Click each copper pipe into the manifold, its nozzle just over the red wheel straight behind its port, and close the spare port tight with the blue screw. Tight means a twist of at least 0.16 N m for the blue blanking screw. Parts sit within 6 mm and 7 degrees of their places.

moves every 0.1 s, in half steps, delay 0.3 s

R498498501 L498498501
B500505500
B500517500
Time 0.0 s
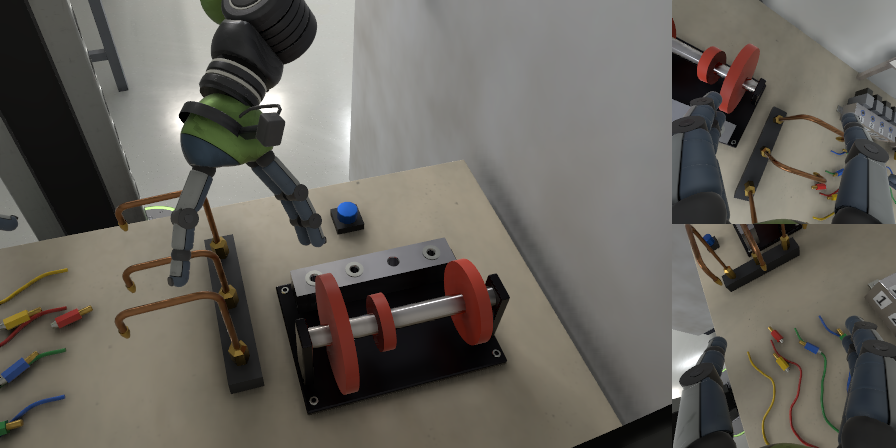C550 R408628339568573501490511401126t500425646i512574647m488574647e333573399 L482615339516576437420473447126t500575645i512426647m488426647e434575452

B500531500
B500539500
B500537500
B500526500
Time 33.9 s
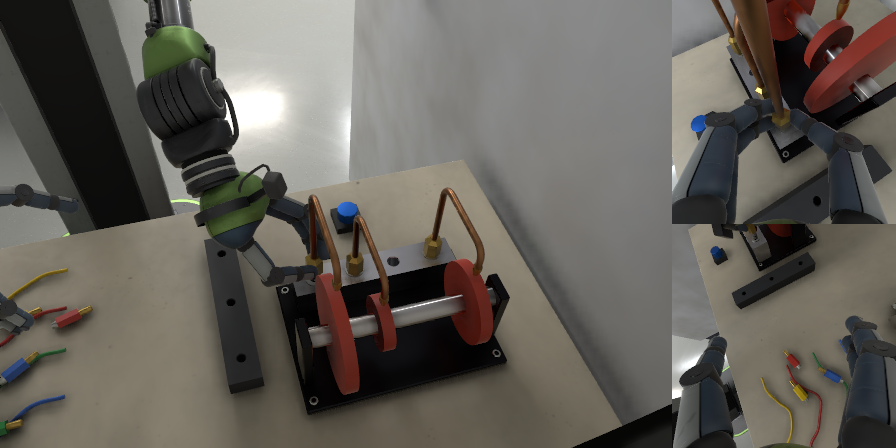C550 R423628346568573501490511401126t500425646i512574647m488574647e348573406 L496641355572568486470512406010t500513644i512488645m488484646e442576460

L498520501
L498520501
L500526503
hold
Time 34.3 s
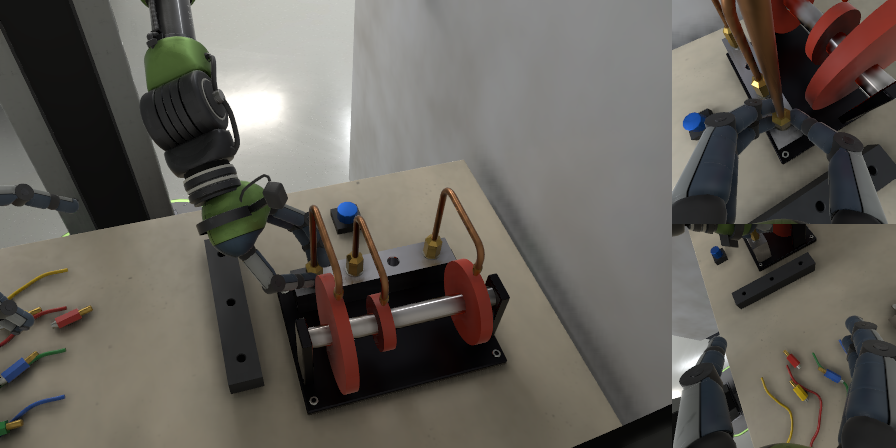C550 R423628346568573501490511401126t500425646i512574647m488574647e348573406 L496644355572567485470512406010t500513644i512488645m488484646e442576459

L500522503t500480489i500516493m500520492
L500514503t500479488i500517492m500522491
L499504506t500478488i500519492m500523491
L499494506t500477487i500520491m500525490
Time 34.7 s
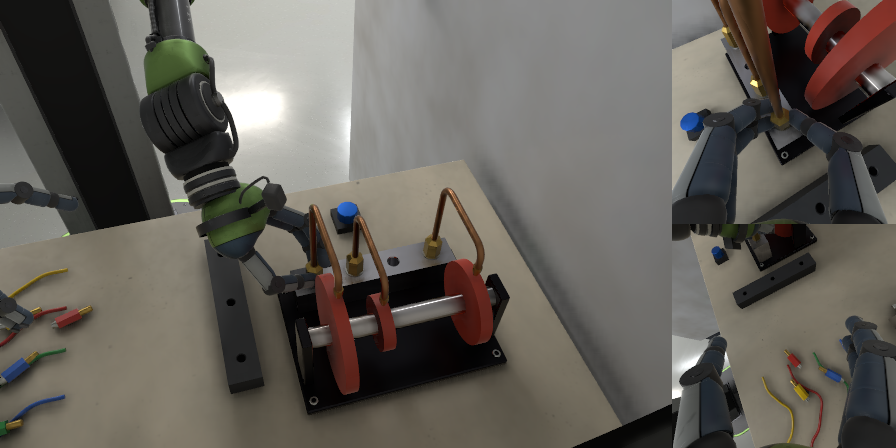C550 R423628346568573501490511401126t500425646i512574647m488574647e348573405 L496645354573567485469512406009t500511643i512486645m488483645e443576458

L499488506
L498488504t500476486
L498488504
hold
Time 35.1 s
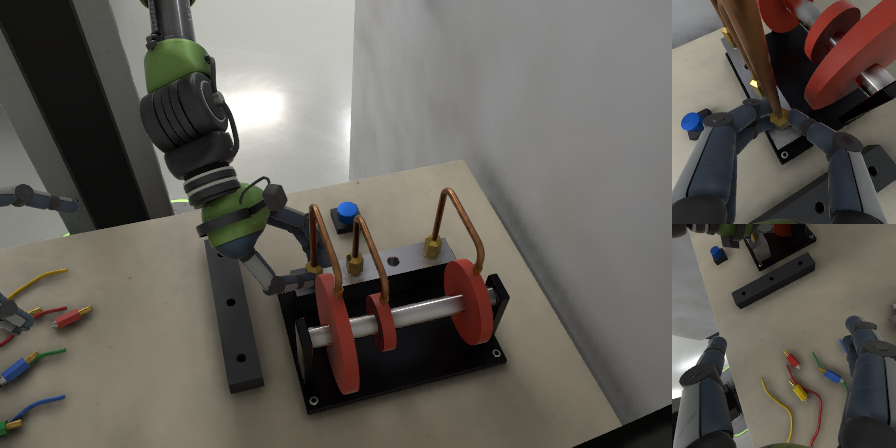C550 R423628346568573501490511401126t500425646i512574647m488574647e348573405 L496645354572567486470513406009t500511643i512487645m488483646e442576458

Lt500477486i500517492m500523490
Lt500477487i500515493
Lt500478488i500514494m500522491
L498492501t500488494i500507497m500511496
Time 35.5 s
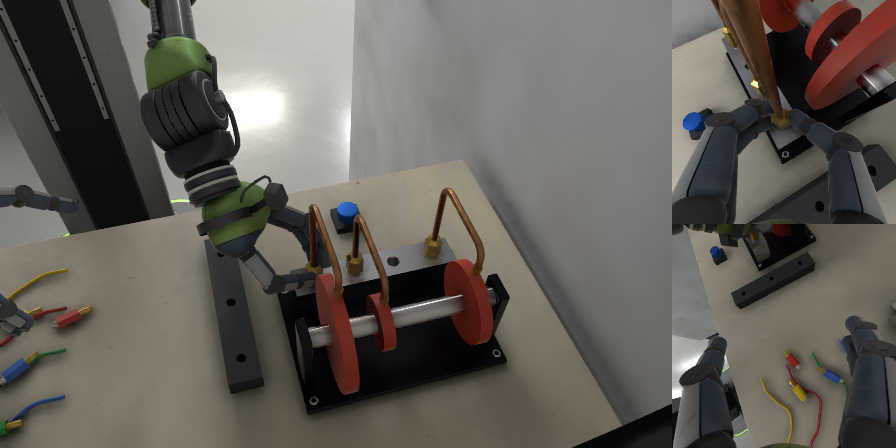C550 R423628346568573501490511401126t500425646i512574647m488574647e348573406 L496644354572568486470513406008t500512643i512489644m488483646e442576459

L498496501t500499500i500500501m500500501
L498498501t500501500i500498500m500498500
Lt500502500i500497500m500497500
L491492504t500500499i500499499m500500499
L476478508t500501500i500498500m500499500
L463466510502504499500t500513501i500488501m500490500
L457462512504510495500t500517501i500486501m500489500
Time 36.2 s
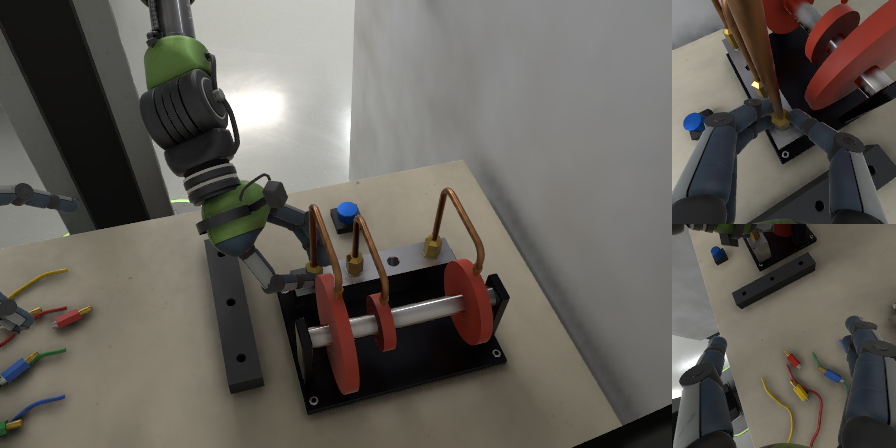C550 R423628346568573501490511401126t500425646i512574647m488574647e348573406 L496644355572567485469512406013t500514644i512487645m488481647e442576459

L462466516509522488500t500514501i500486501m500492500
L469472518516538481500t500506501i500492501
L481478522522550476500i500497501m500499500
L491484522525556474500
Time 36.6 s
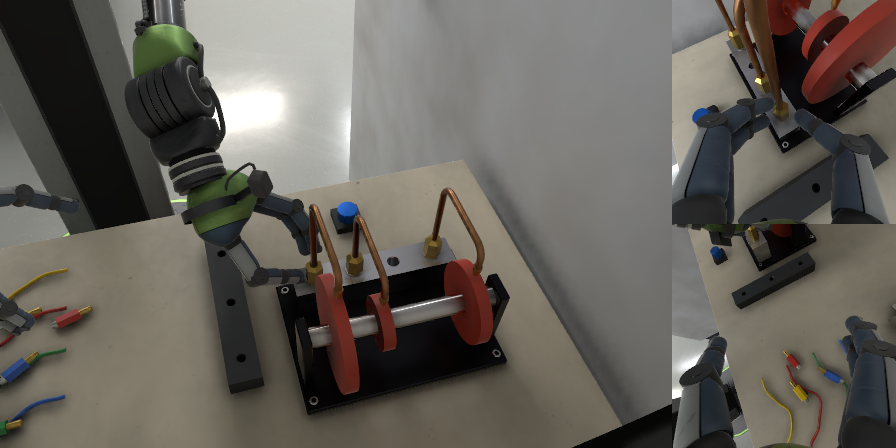C550 R423628346568573501490511401126t500425646i512574647m488574647e348573406 L493641355572567485468513406024t500520644i512481646m488477646e441576463

L501486524524558472500
L506490525524560472500
L508492524524562472500
L512492523526564471500
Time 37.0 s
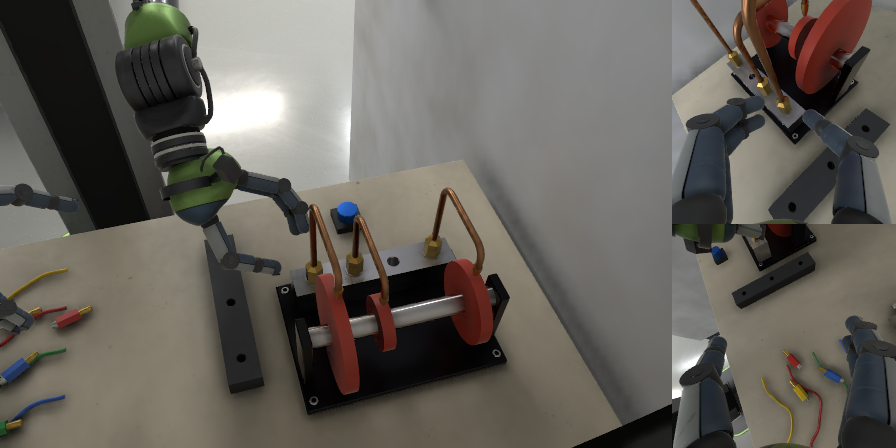C550 R423628346568573501490511401126t500425646i512574647m488574647e348573406 L488636358575561474449528419042t500530645i512471647m488471646e439577470

L515494524526566468500
L518496524526570468500
L519498526528574467500
L522498526529578466500
